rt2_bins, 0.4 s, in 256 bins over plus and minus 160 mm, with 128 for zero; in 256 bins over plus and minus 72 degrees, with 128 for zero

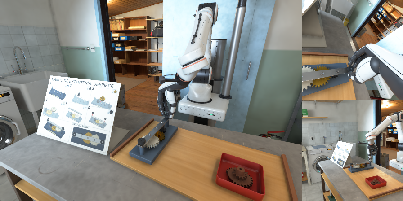R 495 -50 965, 0 1 -100, -60 -80 -1, 22, tips 17 44 176, 35 87 177, 8 88 178, -14 58 81, -31 59 74. Base. Camera 1104 210 1306, -80 -46 -38, -49 87 -2

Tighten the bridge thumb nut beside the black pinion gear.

0 123 129 169 128 128 128 156 131 114 129 127 143 129 129 141 129 128 127 132 129 125 132 128 128 128
